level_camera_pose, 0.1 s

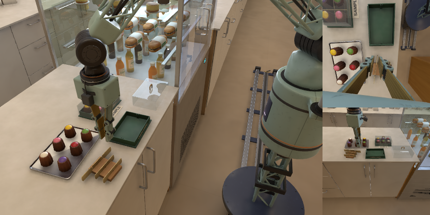R -202 647 684, 0 100 0, 88 0 -47, 18. Base. Camera 748, 0 61 79, 100 -1 0
R450662421500600500588500453018 B500500500

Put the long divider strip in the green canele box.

B500544501
